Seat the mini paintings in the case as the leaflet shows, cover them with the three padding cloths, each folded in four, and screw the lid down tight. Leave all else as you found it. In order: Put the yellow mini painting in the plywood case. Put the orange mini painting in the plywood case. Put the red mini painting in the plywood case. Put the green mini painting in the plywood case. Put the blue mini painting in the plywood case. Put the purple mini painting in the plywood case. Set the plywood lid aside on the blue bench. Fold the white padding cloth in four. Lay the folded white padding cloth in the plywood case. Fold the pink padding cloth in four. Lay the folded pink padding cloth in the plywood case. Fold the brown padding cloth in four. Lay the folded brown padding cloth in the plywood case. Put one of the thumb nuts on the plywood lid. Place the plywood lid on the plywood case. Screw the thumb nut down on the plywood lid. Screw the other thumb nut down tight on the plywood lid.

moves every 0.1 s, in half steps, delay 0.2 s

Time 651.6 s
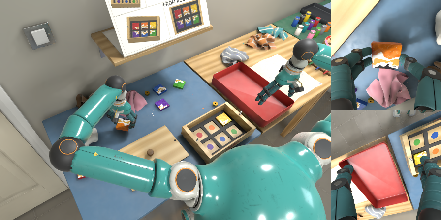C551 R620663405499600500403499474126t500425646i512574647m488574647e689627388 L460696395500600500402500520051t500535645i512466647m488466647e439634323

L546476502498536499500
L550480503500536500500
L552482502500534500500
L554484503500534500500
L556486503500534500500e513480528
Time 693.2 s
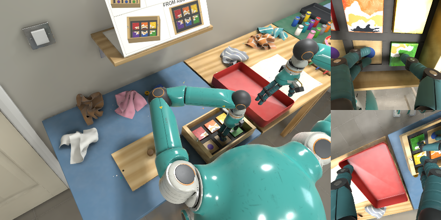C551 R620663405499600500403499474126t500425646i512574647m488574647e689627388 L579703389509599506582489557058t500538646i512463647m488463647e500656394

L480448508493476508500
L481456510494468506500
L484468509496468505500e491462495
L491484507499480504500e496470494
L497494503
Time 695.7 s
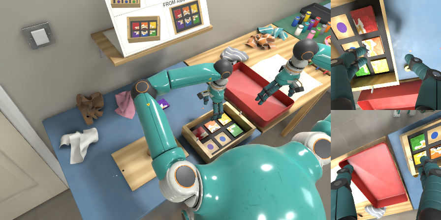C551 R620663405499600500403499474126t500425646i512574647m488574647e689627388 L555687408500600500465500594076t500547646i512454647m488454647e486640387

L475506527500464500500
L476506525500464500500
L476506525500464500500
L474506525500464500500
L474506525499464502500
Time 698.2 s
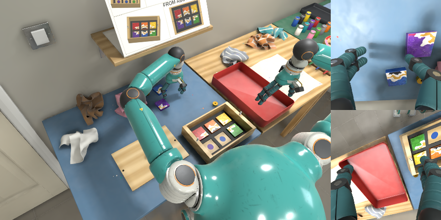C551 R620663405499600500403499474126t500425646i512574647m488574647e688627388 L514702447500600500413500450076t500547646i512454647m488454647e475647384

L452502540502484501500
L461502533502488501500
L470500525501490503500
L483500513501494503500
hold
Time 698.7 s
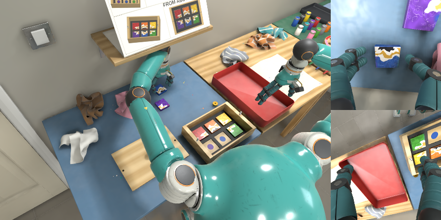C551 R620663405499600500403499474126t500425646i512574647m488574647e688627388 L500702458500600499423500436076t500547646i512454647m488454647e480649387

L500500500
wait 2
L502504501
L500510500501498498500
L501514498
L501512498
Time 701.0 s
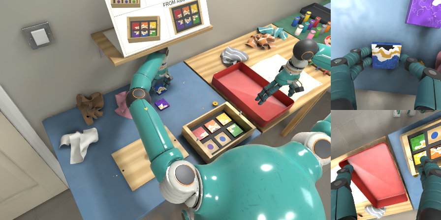C551 R620663405499600500403499474126t500425646i512574647m488574647e688627388 L499706459500600500425500434054t500536646i512464647m488465647e480651387

Lt500495499i500503499m500503499
Lt500491498i500505499m500506499
Lt500488498i500508499m500508499
Li500508499m500508499
Lm500509499
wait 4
L520492499500506500500
L540484495499514502500
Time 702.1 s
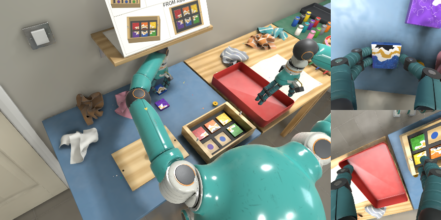C551 R620663405499600500403499474126t500425646i512574647m488574647e688627388 L499706459500600500425500434051t500534645i512466647m488466647e480651387

L558484487499520502500
L570490477500522500500
L572494465499524497500
L568494452498526499500
L563492442500530500500
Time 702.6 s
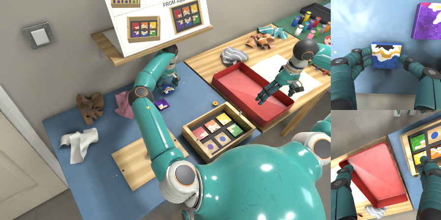C551 R621663405499600500403499474126t500425646i512574647m488574647e688627388 L511703456500600500417500445051t500534646i512466647m488466647e482649388

L555490441501530498500
L533492463498520499500
hold
hold
hold
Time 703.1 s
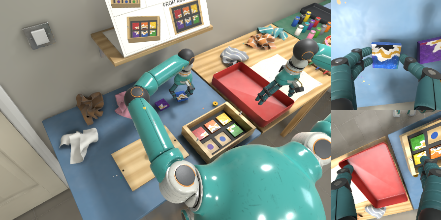C551 R620663405499600500403499474126t500425646i512574647m488574647e688627388 L526701443500600500406500467051t500534646i512466647m488466647e479647386

L518496481501514498500
L533490461501530498500
L534486459500536500500
L528484463500536500500
L526482469498534499500
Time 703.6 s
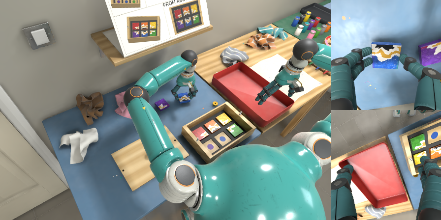C551 R620663405499600500403499474126t500425646i512574647m488574647e688627388 L530700439500600500402500478051t500534646i512466647m488466647e479647385

L524482470498534499500e504484499
L523482472500536500500
L520482475500536500500
L519482477498536499500
L518480479499534497500
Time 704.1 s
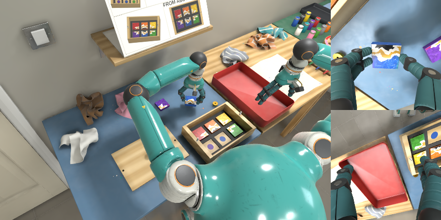C551 R620663405499600500403499474126t500425646i512574647m488574647e689626388 L538695430500600500401500512051t500534646i512466647m488466647e479643385

L516480478501534498500
L516482480500536500500
L516484480500536500500
L516484480500534500500
L516486480500534500500
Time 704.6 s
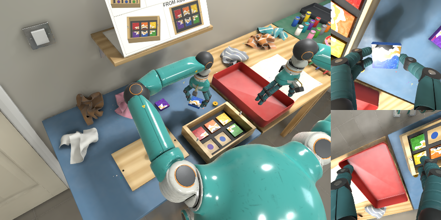C551 R620663405499600500403499474126t500425646i512574647m488574647e689626388 L542690424500600500411500545051t500534646i512466647m488466647e480641385

L516488478500536500500
L516490478500536500500
L516492478500534500500
L517496476498534499500
L520498475498536499500
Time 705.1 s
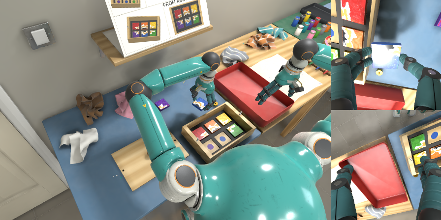C551 R620663405499600500403499474126t500425646i512574647m488574647e689626387 L547687418500600500431500572051t500534645i512466647m488466647e481640385

L520500473500536500500
L520500473500534500500
L521500471500534500500
L521500471501536498500
L522500470501536498500
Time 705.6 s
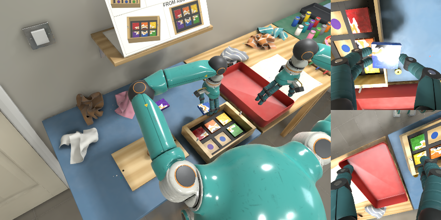C551 R620663405499600500403499474126t500425646i512574647m488574647e689626388 L552686411500600500459500591051t500534646i512466647m488466647e483641387

L522500470498534499500
L522498470498534499500
L522498470500536500500
L522500470500536500500
L521500471500534500500
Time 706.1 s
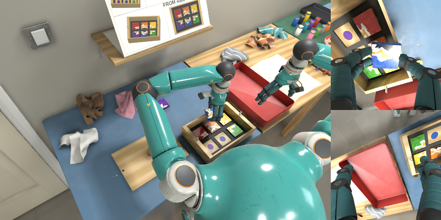C551 R620663405499600500403499474126t500425646i512574647m488574647e689626388 L558686403500600499492501600051t500534646i512466647m488466647e487641388

L518500473500534500500
L519500471500536500500
L520500473500536500500e518494504
L520500475498534499500
L517500476498534499500
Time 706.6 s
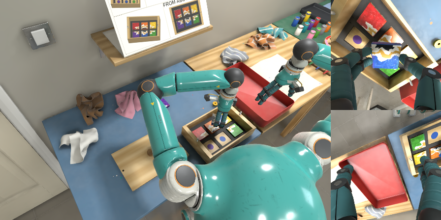C551 R620663405499600500403499474126t500425646i512574647m488574647e689626388 L564686395500600500526500597051t500534646i512466647m488466647e491642390

L514500478501536498500
L514500479501536498500
L513502481500534500500
L511510483500534500500
L509522486500532500500
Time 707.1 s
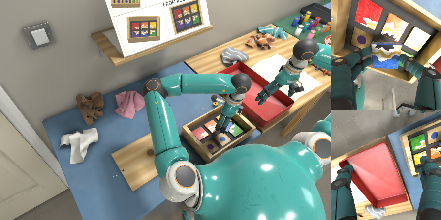C551 R620663405499600500403499474126t500425646i512574647m488574647e689626388 L569686388500600500557500582051t500534645i512466647m488466647e496642391

L506538489500528500500
L503548491498524499500
L503546492498520499500
L504536495501514498500
L501520496501508498500
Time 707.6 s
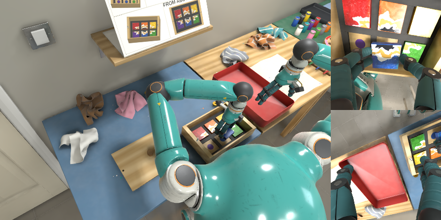C551 R620663405499600500403499474126t500425646i512574647m488574647e689626388 L571694385500600499578501563051t500534645i512466647m488466647e498648393

hold
L500500500
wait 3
L499502502
L499508502
L499512502
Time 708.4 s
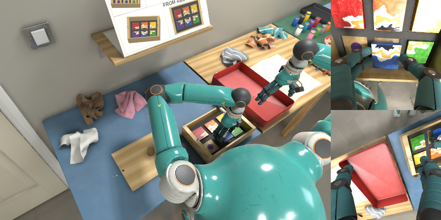C551 R620663405499600500403499474126t500425646i512574647m488574647e689626387 L572699384500600499582500557051t500534646i512466647m488466647e498651393

L502510501
L502510501
L500512500502502501500
L500512500
L500512500
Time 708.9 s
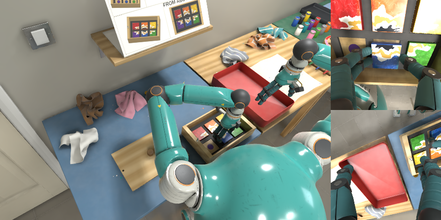C551 R620663405499600500403499474126t500425646i512574647m488574647e689626387 L572702384500600499582500557051t500534646i512466647m488466647e498653393

L500510500
L500510500
L500508500
L500500500
hold
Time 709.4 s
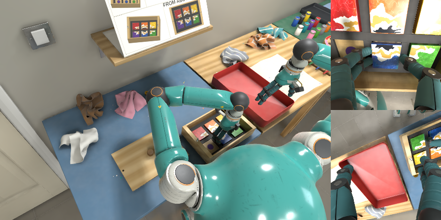C551 R620663405499600500403499474126t500425646i512574647m488574647e689626388 L572705384500600500583500556051t500534646i512466647m488466647e498655393

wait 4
Lt500491499i500507499m500507499
Lt500496500i500503500m500503500
Lt500501500i500499500m500499500
Lt500502500i500498500m500498500
Lt500502500i500497500m500497500
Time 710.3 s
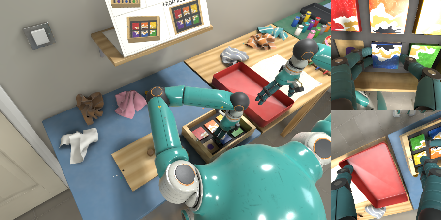C551 R620663405499600500403499474126t500425646i512574647m488574647e689626388 L572705384500600500583500556052t500535646i512466647m488466647e498655393

hold
Li500498500
Li500498500
hold
hold
L500480500
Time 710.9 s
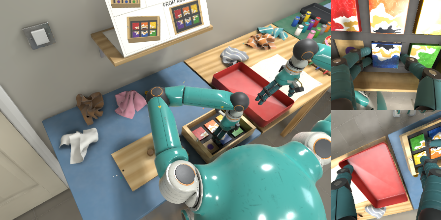C551 R620663405499600500403499474126t500425646i512574647m488574647e689626387 L572705384500600500583500556057t500537646i512463647m488463647e498655393

L499458502500498500500
L492442504500492500500i500501500
L484436509500482500500
L477442515500474500500
L475454516500472500500e474456484
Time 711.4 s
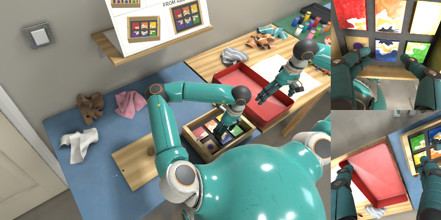C551 R621663405499600500403499474126t500425646i512574647m488574647e689626387 L570695385500600500580500560057t500537646i512463647m488463647e498650393

L482476508499482502500e483468489
L495492502e497488497
L499500502500498500500
hold
L497500501500498500500t500504500i500496500m500496500
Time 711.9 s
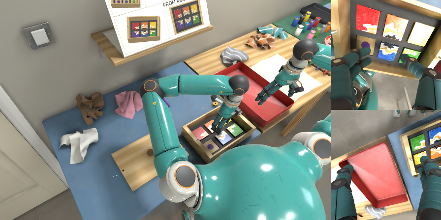C551 R621663405499600500403499474126t500425646i512574647m488574647e689627388 L566686387500600500570500572057t500537646i512463647m488463647e493642390

L484500509500486500500t500510500i500491500m500491500
L469498521500472500500
L460500528500466500500
L457502531500466500500
L455502535500466500500
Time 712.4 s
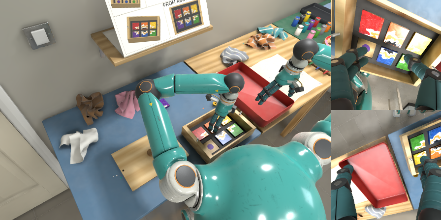C551 R620663405499600500403499474126t500425646i512574647m488574647e689627388 L562686390500600500558500581073t500546646i512456647m488456647e489642389

L453502536499466502500
L450502537499466502500
L450502539500466500500
L450502539500466500500
L450504539500466500500
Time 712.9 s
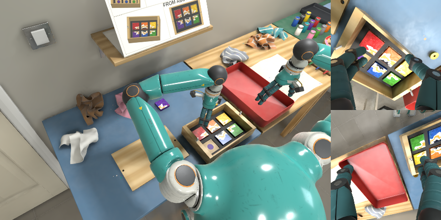C551 R620663405499600500403499474126t500425646i512574647m488574647e689627388 L548687400500600500529500596076t500547646i512454647m488454647e478642384

L450504539502466501500
L448506539501466503500
L448512537499466502500
L451520535500466500500
L451526535500466500500
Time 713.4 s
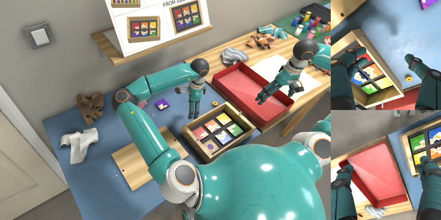C551 R620663405499600500403499474126t500425646i512574647m488574647e689627388 L534688411500600500496500600076t500547646i512454647m488454647e469644379

L449530535500466500500
L447532536502466501500
L444532537502468501500
L443530539500470500500e485508488
L443526541500472500500
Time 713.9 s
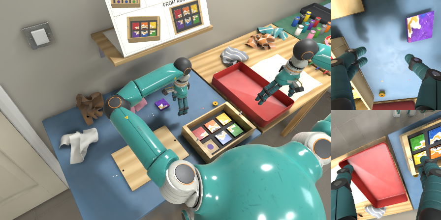C551 R620663405499600500403499474126t500425646i512574647m488574647e689627388 L519696421500600500464500593076t500547646i512454647m488454647e463648375

L450520537502476501500
L456514533502482501500
L463508527500486500500
L471506521499490502500
L483504511
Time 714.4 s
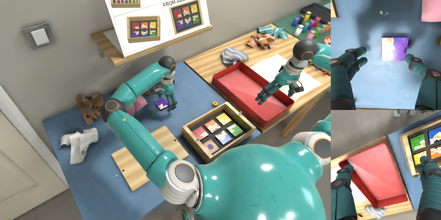C551 R620663405499600500403499474126t500425646i512574647m488574647e689626388 L505701431501600500444500583076t500547646i512454647m488454647e460650372

hold
hold
hold
hold
L500504500
L500510500501500498500
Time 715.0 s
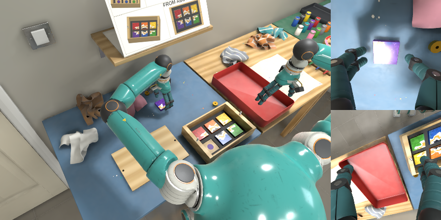C551 R620663405499600500403499474126t500425646i512574647m488574647e689626387 L502702433500600500441500581076t500547646i512454647m488454647e460651373

L500514500
L500512500
L501512498
L501510498
hold
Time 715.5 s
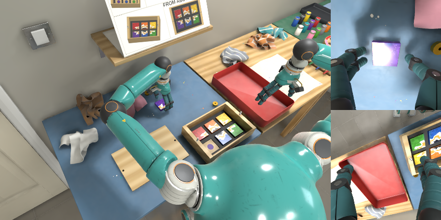C551 R620663405499600500403499474126t500425646i512574647m488574647e689626388 L502705433501600500441500581076t500547646i512454647m488454647e459652372

hold
L500500500
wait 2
Lt500495500i500505500m500505500
hold
Li500505500
Lt500496500i500505500m500505500
Lt500496500i500505500m500505500
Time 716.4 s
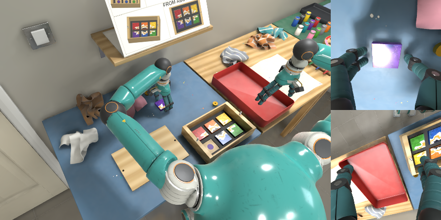C551 R620663405499600500403499474126t500425646i512574647m488574647e689626388 L502706433500600500441500581069t500544646i512457647m488457647e459653372

Lt500496500i500505500m500505500
Lt500495500i500505500m500505500
Lt500495500i500505500m500505500
Lt500495500i500505500m500505500
Lt500499500i500505500m500505500
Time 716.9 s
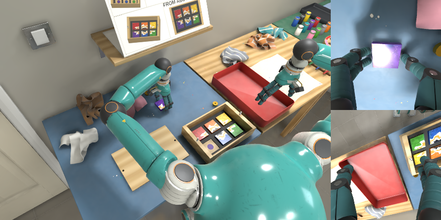C551 R620663405499600500403499474126t500425646i512574647m488574647e689626388 L502706433500600500441500581057t500538646i512464647m488464647e459653372

Lt500496499i500502499m500502499
Lt500492498i500504499m500504499
Lt500488497i500506498m500506498
Li500507499m500507499
Li500509499m500509499
hold
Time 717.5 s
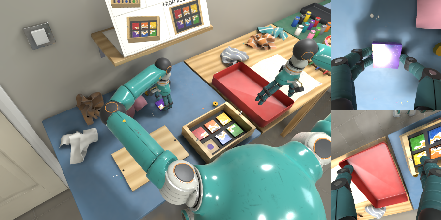C551 R620663405499600500403499474126t500425646i512574647m488574647e689626388 L502706433500600500441500581052t500535645i512466646m488466647e459653372

hold
hold
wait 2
L509488493500506500500
L518474485499514502500
L526474480501524503500
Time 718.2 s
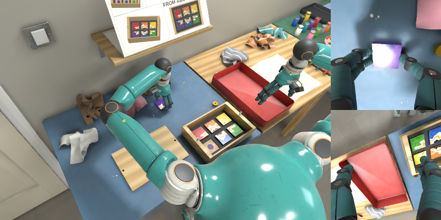C551 R620663405499600500403499474126t500425646i512574647m488574647e689626388 L502706432500600500442500581051t500535645i512467647m488467647e459653372

L532482476500530500500
L530486475498532499500
L528488476500532500500
L518494485500520500500
hold
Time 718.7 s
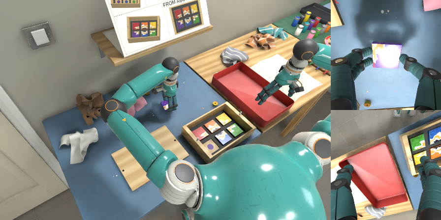C551 R620663405499600500403499474126t500425646i512574647m488574647e689626388 L510700426499600500464500593051t500535645i512467647m488467647e460650372

hold
L500500500
L503498497500502500500
L512494490500516500500
L522488480501530498500
